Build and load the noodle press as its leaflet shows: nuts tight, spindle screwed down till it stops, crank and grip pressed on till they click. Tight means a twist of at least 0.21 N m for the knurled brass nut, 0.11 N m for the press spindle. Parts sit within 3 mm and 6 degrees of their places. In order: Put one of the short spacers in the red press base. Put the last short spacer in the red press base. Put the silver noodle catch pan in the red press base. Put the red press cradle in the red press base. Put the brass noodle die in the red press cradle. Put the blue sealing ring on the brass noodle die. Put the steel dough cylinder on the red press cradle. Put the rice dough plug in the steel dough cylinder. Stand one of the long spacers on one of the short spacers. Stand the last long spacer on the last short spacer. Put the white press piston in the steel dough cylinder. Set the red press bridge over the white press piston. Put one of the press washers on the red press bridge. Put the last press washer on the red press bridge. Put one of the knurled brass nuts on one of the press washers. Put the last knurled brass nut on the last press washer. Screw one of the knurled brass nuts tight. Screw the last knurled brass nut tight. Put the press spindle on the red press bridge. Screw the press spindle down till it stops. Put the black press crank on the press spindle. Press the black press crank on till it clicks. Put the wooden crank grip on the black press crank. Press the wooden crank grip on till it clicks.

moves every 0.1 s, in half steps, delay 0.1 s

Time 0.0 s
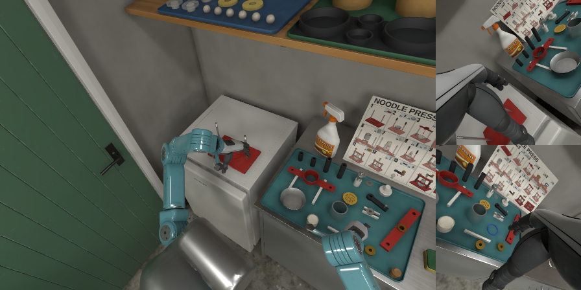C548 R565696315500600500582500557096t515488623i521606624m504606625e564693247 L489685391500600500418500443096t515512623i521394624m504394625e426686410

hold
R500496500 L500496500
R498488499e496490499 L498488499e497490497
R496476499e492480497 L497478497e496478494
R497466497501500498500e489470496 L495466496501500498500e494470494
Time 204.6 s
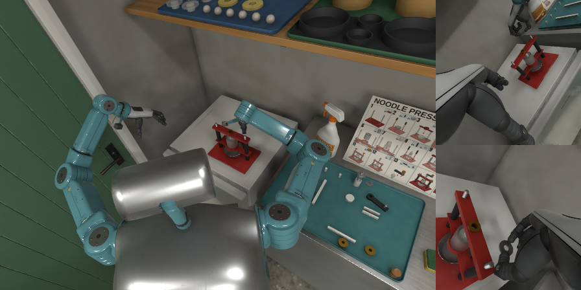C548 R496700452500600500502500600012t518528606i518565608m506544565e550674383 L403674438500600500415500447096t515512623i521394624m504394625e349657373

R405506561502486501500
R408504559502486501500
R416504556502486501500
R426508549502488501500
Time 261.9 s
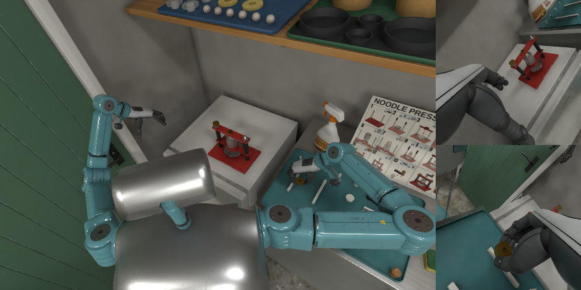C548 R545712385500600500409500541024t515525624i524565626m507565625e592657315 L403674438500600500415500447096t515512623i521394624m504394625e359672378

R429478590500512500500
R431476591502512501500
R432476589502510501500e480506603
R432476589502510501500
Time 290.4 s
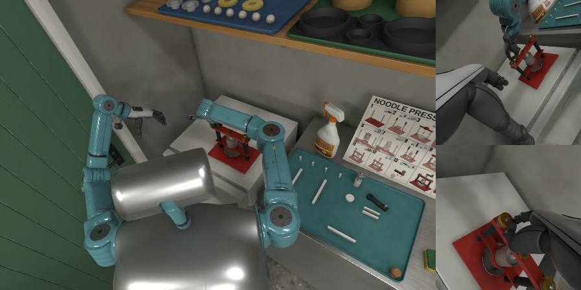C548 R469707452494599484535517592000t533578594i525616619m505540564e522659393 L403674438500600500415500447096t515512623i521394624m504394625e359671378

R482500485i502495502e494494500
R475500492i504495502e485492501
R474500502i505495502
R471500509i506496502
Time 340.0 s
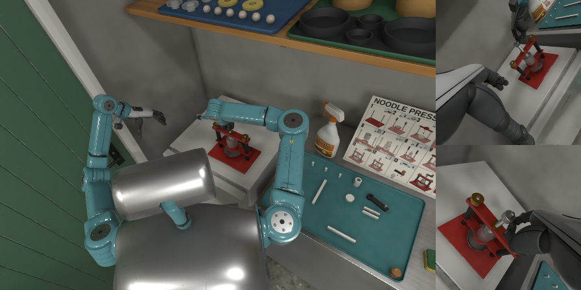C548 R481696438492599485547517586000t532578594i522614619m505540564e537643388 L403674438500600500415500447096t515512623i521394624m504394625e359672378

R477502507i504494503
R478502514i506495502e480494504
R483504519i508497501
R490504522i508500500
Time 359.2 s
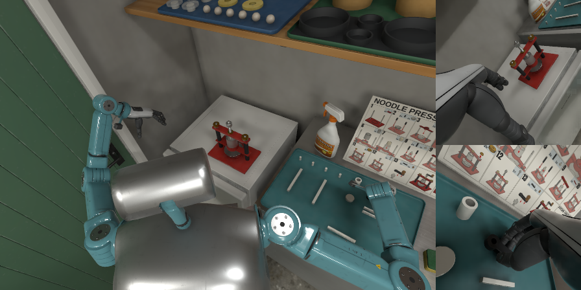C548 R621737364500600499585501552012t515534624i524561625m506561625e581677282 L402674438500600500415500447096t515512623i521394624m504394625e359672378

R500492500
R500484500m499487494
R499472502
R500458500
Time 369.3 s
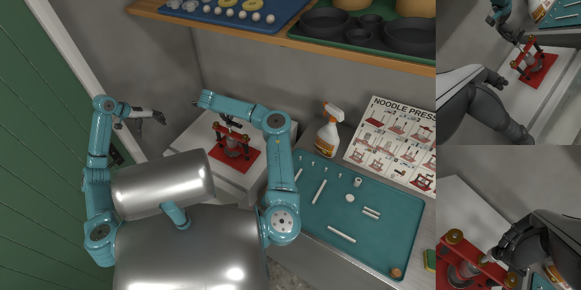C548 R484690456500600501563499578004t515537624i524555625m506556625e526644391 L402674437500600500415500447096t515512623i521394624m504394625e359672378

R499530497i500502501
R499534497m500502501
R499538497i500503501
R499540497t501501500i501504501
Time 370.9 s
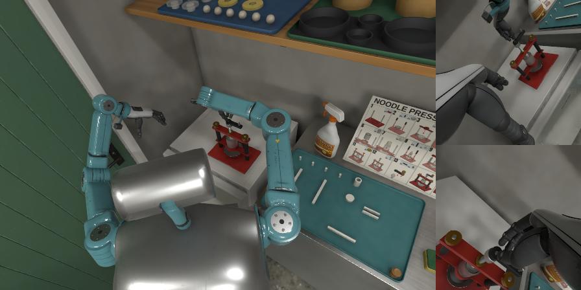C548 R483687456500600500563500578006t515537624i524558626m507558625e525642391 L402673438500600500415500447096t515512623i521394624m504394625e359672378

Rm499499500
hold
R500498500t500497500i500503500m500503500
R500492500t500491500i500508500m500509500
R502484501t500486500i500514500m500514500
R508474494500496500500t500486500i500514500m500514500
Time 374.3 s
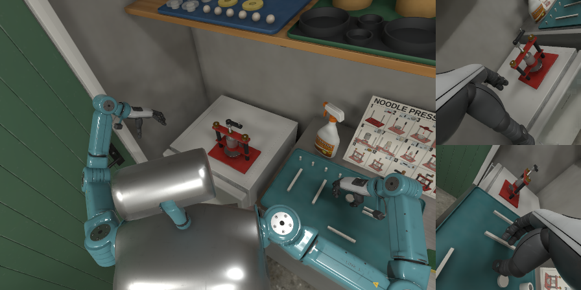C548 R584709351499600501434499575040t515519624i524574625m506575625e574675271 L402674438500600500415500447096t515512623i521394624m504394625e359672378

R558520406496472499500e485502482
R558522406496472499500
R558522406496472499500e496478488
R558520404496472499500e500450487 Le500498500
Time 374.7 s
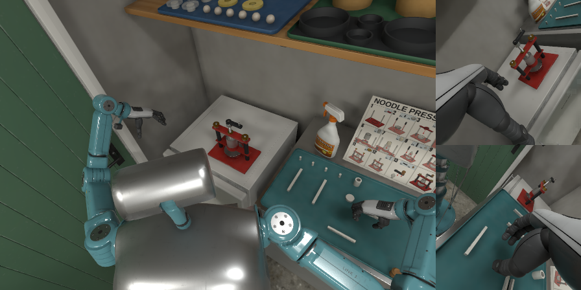C548 R596713331499600501421499561040t515519624i524574625m506575625e571674268 L403674438500600500415500447096t515512623i521394624m504394625e359672378

R558518406496472499500e508432494
R553518412496474499500e510432501
R550518422497476497500e517434512
R539522435499482497500e514450513
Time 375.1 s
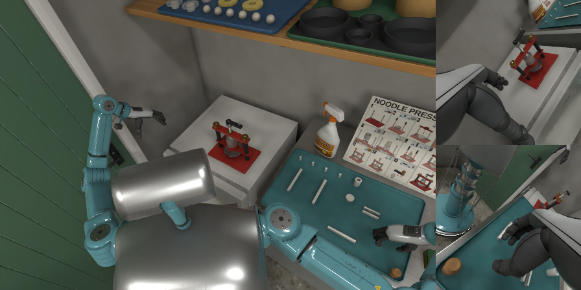C548 R607717312499600501411499545040t515519624i524574625m506575625e573661267 L402674438500600500415500447096t515512623i521394624m504394625e359672378

R529524453498486499500e515468518
R517522474498492499500e512484515
R507518492e508490509
R501510498
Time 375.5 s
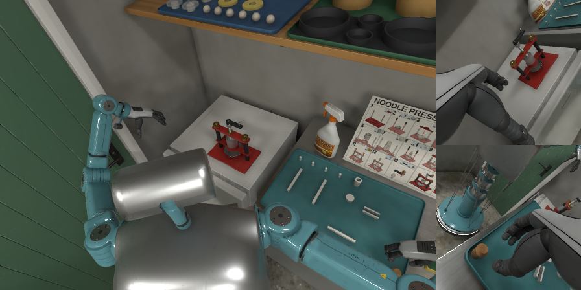C548 R611722306499600500408499540040t515519624i524574625m506575625e575657270 L403674438500600500415500447096t515512623i521394624m504394625e359672378

R501504498
hold
hold
hold
R497502497
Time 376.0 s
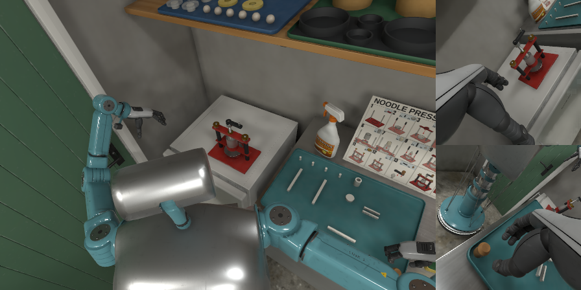C548 R611722306500600500408500540040t515519624i524574625m506575625e575656270 L403674438500600500415500447096t515512623i521394624m504394625e359672378

R496506492
R493514485
R490520480
R490526480
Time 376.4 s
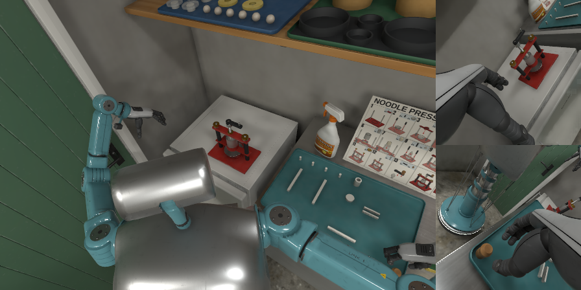C548 R610724303500600500408500540040t515519624i524574625m506575625e574657268 L402674438500600500415500447096t515512623i521394624m504394625e359672378

R493532485501498498500
R497534490
R499532496
R498522499
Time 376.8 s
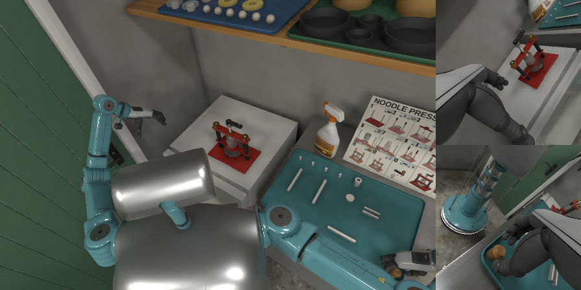C548 R609731301501600500408500539040t515519624i524574625m506575625e573660267 L402674438500600500415500447096t515512623i521394624m504394625e359672378

R500514500
R500508500
hold
hold
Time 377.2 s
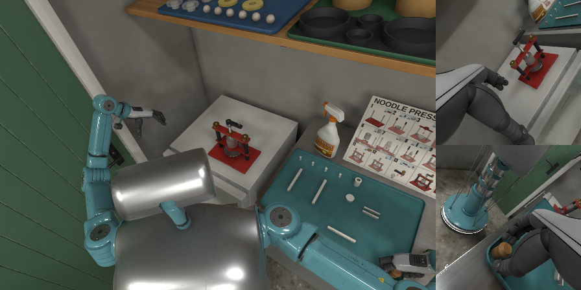C548 R609734301501600500408500539040t515519624i524574625m506575625e573661268 L402674438500600500415500447096t515512623i521394624m504394625e359672378

hold
Rt500505500i500495500m500495500
hold
Rt500505500i500495500m500495500
Rt500504500i500494500m500495500
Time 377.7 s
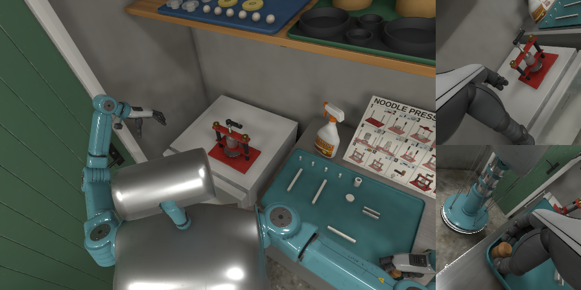C548 R609734301501600500408500539031t515524624i524569625m506570625e573661268 L402674438500600500415500447096t515512623i521394624m504394625e359672378

Rt500504500i500495500m500495500
Rt500504500i500494500m500495500
Rt500504500i500494500m500495500
Rt500504500i500494500m500495500
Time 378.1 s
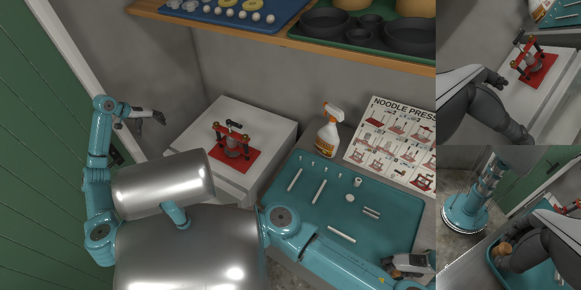C548 R609734301501600500408500539021t515527625i524563626m506564626e573661268 L402674438500600500415500447096t515512623i521394624m504394625e359672378

Rt500499500i499500500m500494500
Rt500506499i499496499m500498499
Rt501517495i498492497m500494497
Rt502522493i498490496m500494496
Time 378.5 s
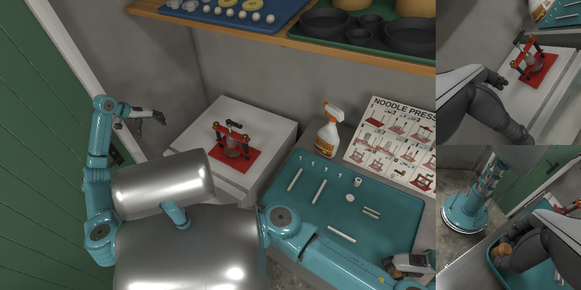C548 R609734301501600500408500539018t515528625i524561626m506561625e573661268 L402674438500600500415500447096t515512623i521394624m504394625e359672378

R500496500t502519494
R500488500t502519494i498489496m499491496
R499478502
R496466507500502500500i499489497
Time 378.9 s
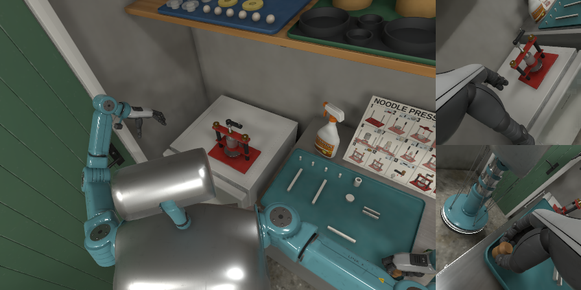C548 R609731301501600500408501539017t515529624i524562625m506561625e573660267 L403674438500600500415500447096t515512623i521394624m504394625e359672378

R489460526500504500500
R481462550499508502500
R472468577499512502500
R464472593500514500500
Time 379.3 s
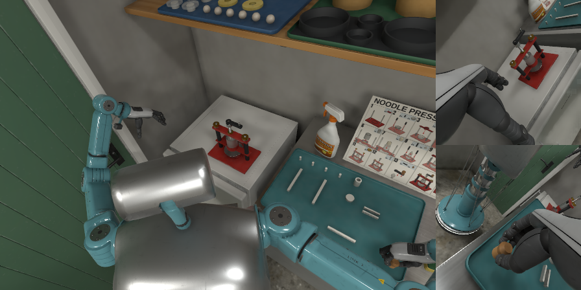C548 R605724310500600500410500544016t515529624i525561626m506561625e573657267 L402674438500600500415500447096t515512623i521394624m504394625e359672378

R459474602500516500500t502520494i497489497
R459474607502516501500t503522493i497487496m500490496
R459476607502516501500t503525491i497486495m500489495
R459476607502516501500t503526491m500488495
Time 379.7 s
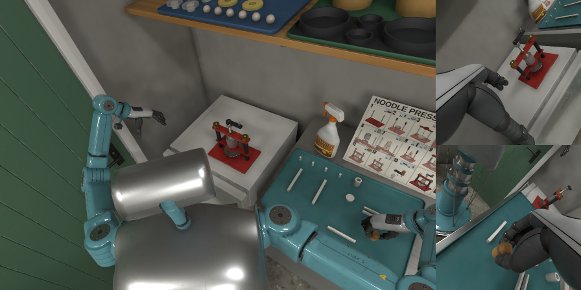C548 R597718332501600499416501554016t515530624i525561626m506561625e575655270 L402674438500600500415500447096t515512623i521394624m504394625e359672378

R458474606502516501500i497485495
R459474607502516501500
R458474606502516501500
R456474605500516500500
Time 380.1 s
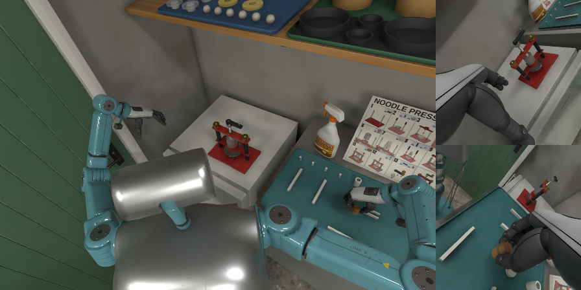C548 R588713354501600499422501563016t515530624i525561626m507561625e581653278 L402674438500600500415500447096t515512623i521394624m504394625e359672378

R454474605500516500500
R452474604502518501500
R447472600502518501500
R444472597502518501500
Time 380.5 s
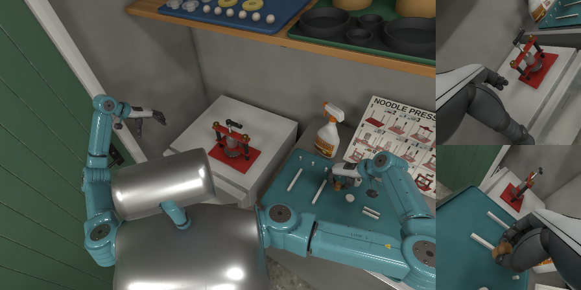C548 R578707376500600499431501572016t515530624i525561626m507561625e587652291 L403674438500600500415500447096t515512623i521394624m504394625e359672378

R440472596503518499500
R439472593503518499500
R433470591502518501500
R430470588500518500500
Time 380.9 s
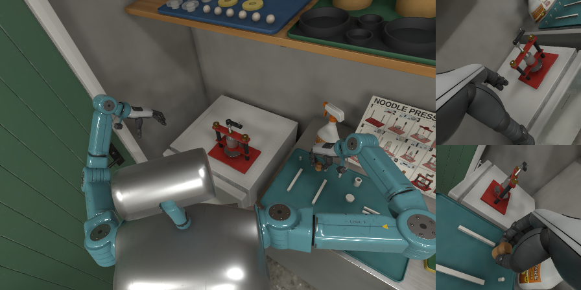C548 R565701395501600499440501580016t515530624i525561626m507561625e591653308 L402674438500600500415500447096t515512623i521394624m504394625e359672378

R427470585500520500500t505526490i497486494
R424470582502520501500
R419468576502520501500
R414468572502520501500t504523492i496486495m499490496
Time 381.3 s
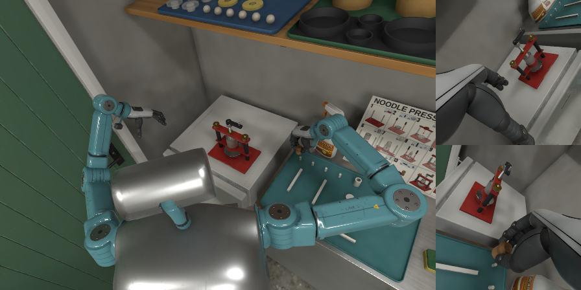C548 R549695412501600499452501588016t516530624i525561626m507561625e591658328 L403674438500600500415500447096t515512623i521394624m504394625e359672378

R411468569500520500500t503518494i497489496m499492497
R410468566500520500500t503519494i497488496
R407468561502520501500t503521493i497487495m499491496e452504608
R404468558503520499500e443494605
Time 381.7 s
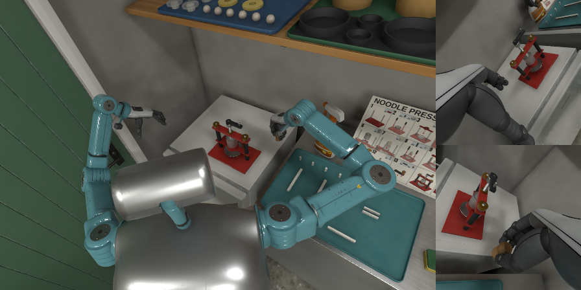C548 R530688426500600499465501594016t516530624i525561626m506561625e583662352 L403674438500600500415500447096t515512623i521394624m504394625e359672378

R404468558501520498500t503522492i497486495m500490496e436490601
R404470558500520500500t503524492i497485495
R409470558502518501500
R414470553502518501500t503525491i497484494m499489495
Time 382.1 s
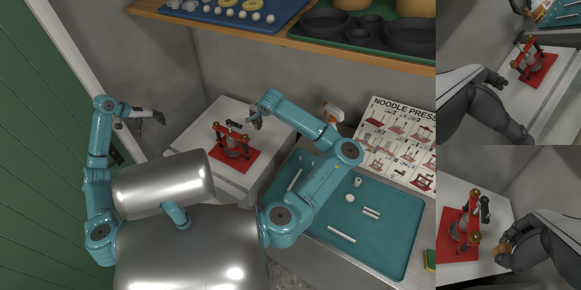C548 R510682439500600499479501598016t516530624i524562626m507561625e568659372 L402674438500600500415500447096t515512623i521394624m504394625e359672378

R423480546500516500500
R437490538501512498500
R457502526503508499500
R481512513502504501500
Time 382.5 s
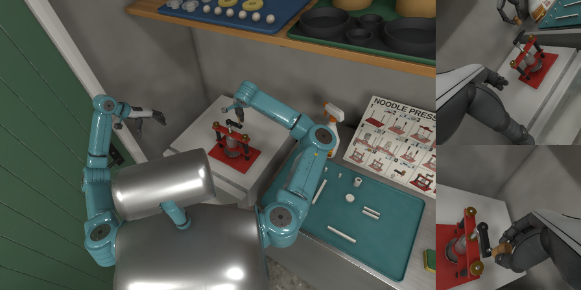C548 R496679447501600499488501599016t516530624i525561626m506561625e554656382 L402674438500600500415500447096t515512623i521394624m504394625e359672378

R494512504
R499508502
hold
hold
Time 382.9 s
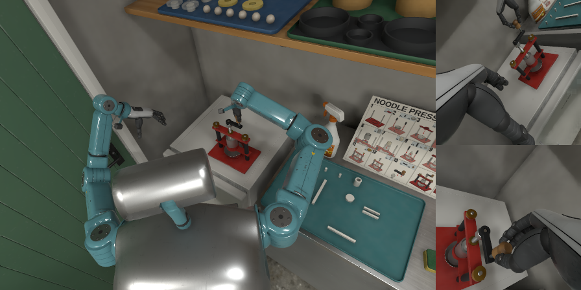C548 R496681448500600499489501599016t516530624i525561626m506561625e554657383 L402674438500600500415500447096t515512623i521394624m504394625e359672378

hold
hold
R501500498502500501500t502525490
R501502498
R503504499503500503500
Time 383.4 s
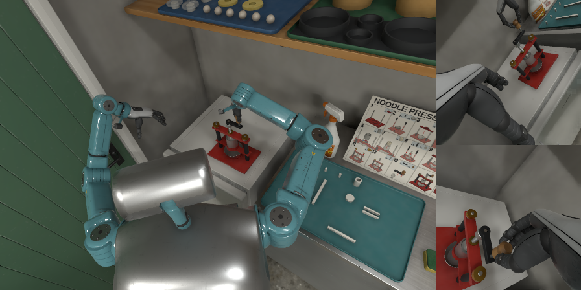C548 R496681447500600500488500599016t515530624i525561626m506561625e554658382 L402674438500600500415500447096t515512623i521394624m504394625e359672378

R503504499503500503500
R501506498
R500508500
R500510500
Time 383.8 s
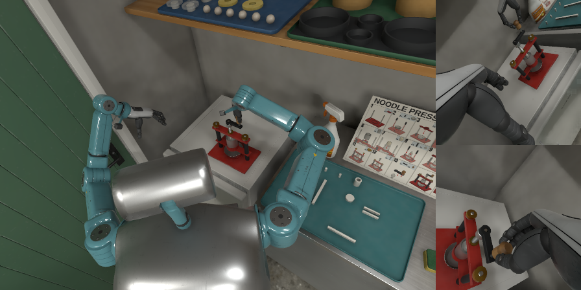C548 R496682447499600502488498599016t515530624i525561626m506561625e556659382 L402674438500600500415500447096t515512623i521394624m504394625e359672378

R500510500
R500510500
R500508500
R500508500
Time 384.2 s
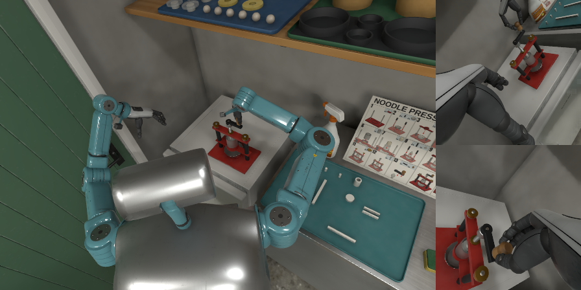C548 R496684447499600501488498599015t515530624i525561626m506561625e556660382 L402674438500600500415500447096t515512623i521394624m504394625e359672378

R500510500
R500510500
R500508500
R500508500
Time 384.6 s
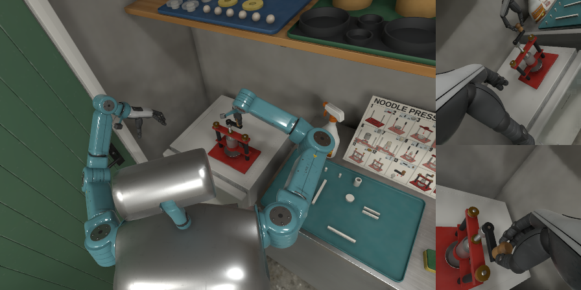C548 R496686447499600501488498599016t515530624i525561626m506561625e556661381 L402674438500600500415500447096t515512623i521394624m504394625e359672378

R500506500
R500504500
hold
hold
Rt501519494i497488496m500492497
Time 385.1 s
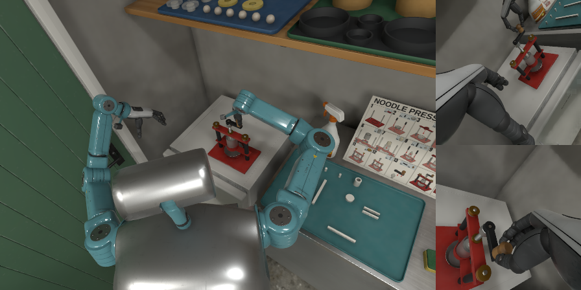C548 R496687447499600501488498599015t515530624i525561626m506561625e556661381 L402674438500600500415500447096t515512623i521394624m504394625e359672378

Rt500507499i499496499m500497499
Rt500499500i500501500m500501500
Rt500499500i500501500m500501500
Rt500499500i500502500m500502500
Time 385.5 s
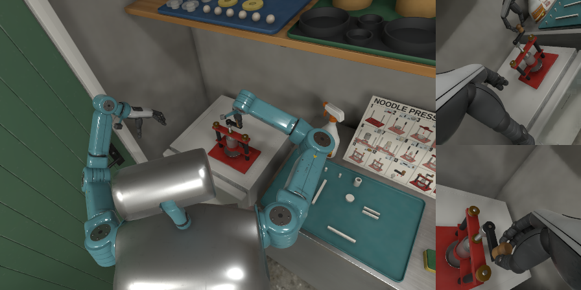C548 R496687447499600501488498599021t515527624i525564626m506563625e556661381 L402674438500600500415500447096t515512623i521394624m504394625e359672378

Rt500498500i500502500m500502500
Rt500495500i500507500m500507500
Rt500491500i500511500m500510500
Rt500494500i499508500
Rt500497500
Rm501501500
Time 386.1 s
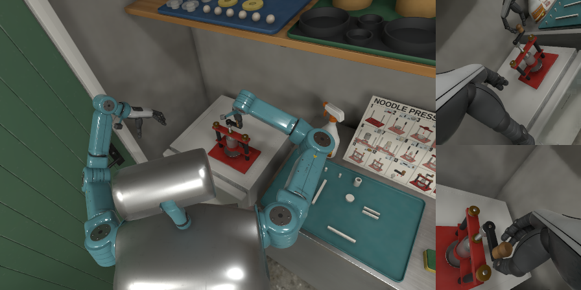C548 R496687447499600501488498599038t515520624i524573626m506573625e556661381 L402674438500600500415500447096t515512623i521394624m504394625e359672378

hold
hold
R500492500
R500484500
R500472500e497480501
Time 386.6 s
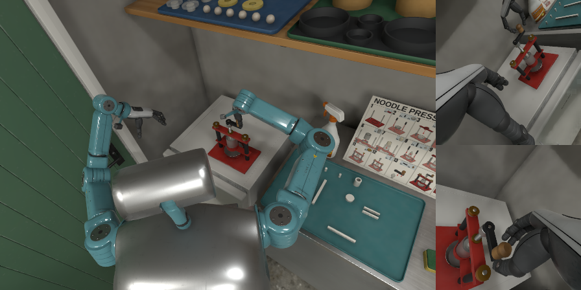C548 R496685447499600501488498599038t515520624i524573626m507573625e556661382 L402674438500600500415500447096t515512623i521394624m504394625e359672378

R500468500
R500470500
R500480500
R500488500
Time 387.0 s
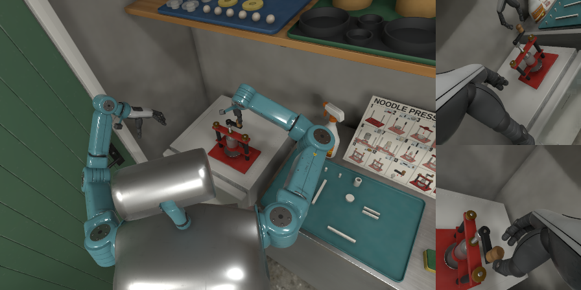C548 R496680447499600501488499599038t515520624i524573626m507573625e555657382 L402674438500600500415500447096t515512623i521394624m504394625e359672378

hold
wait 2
R500500500t500506500i500492499m500494500
Rt500512500i500487499m500488500
Rt500512500i500486500m500488500
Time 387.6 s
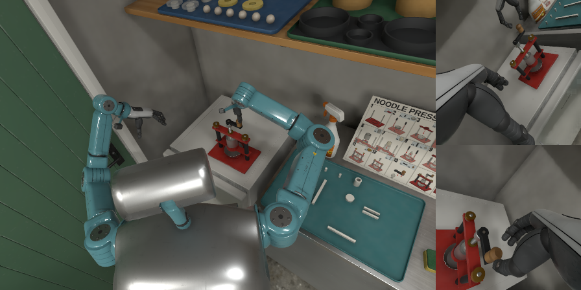C548 R496679447499600501488498599032t515523624i524569626m507570626e555657382 L402674438500600500415500447096t515512623i521394624m504394625e359672378

Rt500511500i500492500
Rt500503500i500495500m500494500
Rt500504500
Rt500502499i500497499m500498499
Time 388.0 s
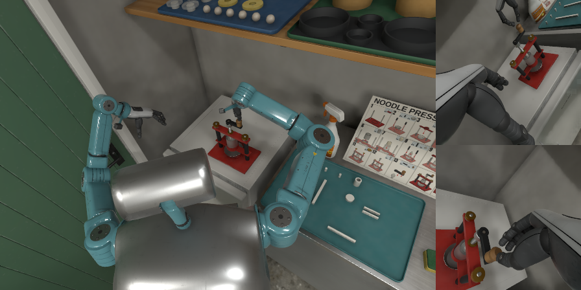C548 R496679447499600501488498599010t515534624i524558626m507559626e555657382 L402674438500600500415500447096t515512623i521394624m504394625e359672378

Rt501511497i499494498m499495497
R500502500t500501500i500499500m500499500
R499506497499500497500t501506498i499498499m500496499
R499508497t501510496i499496498m500495498
